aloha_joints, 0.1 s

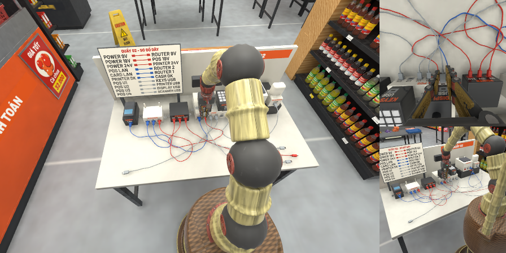R joints 15 27 25 85 0 42 -1, 629 -164 926, 1 0 -100, 26 97 0, 17. Torso joints 253. Base. Camera 47 163 1734, 54 -21 -82, -36 -93 0
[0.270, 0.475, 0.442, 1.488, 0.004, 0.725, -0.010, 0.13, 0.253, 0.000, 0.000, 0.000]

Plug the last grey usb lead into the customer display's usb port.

[0.270, 0.506, 0.433, 1.454, 0.004, 0.738, -0.010, 0.00, 0.253, 0.000, 0.000, 0.000]
